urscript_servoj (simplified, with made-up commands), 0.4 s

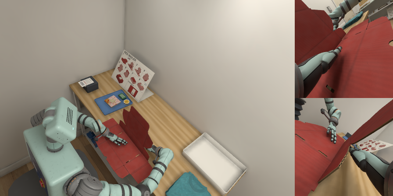R joints 51 33 -28 62 127 -92 -40, 545 -131 806, -15 30 -94, 12 95 29, 23, tips 41 89 63, 22 121 81, 4 128 86. L joints 35 47 -53 120 49 -54 45, 408 58 778, 0 -24 -97, -72 67 -17, 23, tips 46 -87 63, 22 -118 83, 6 -129 85. Torso joints 216. Base. Camera 3 -562 2012, 52 48 -70, 75 -65 11
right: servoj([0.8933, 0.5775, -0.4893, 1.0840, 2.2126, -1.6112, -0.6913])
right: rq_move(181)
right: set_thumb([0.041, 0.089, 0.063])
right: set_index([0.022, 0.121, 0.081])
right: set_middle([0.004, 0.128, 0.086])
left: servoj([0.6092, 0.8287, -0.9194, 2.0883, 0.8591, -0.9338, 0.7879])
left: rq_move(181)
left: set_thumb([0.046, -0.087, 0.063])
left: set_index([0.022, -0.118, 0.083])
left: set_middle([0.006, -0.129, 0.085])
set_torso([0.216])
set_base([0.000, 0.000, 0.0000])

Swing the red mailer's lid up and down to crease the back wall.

right: servoj([0.8153, 0.7079, -0.5523, 1.4179, 2.1246, -1.5454, -0.4154])
right: rq_move(176)
right: set_thumb([0.050, 0.087, 0.061])
left: servoj([0.6324, 0.8218, -0.9367, 2.0661, 0.8981, -0.9695, 0.7991])
left: rq_move(225)
left: set_thumb([0.046, -0.088, 0.063])
left: set_index([0.022, -0.120, 0.082])
left: set_middle([0.000, -0.113, 0.099])
set_base([0.000, 0.000, -0.0003])
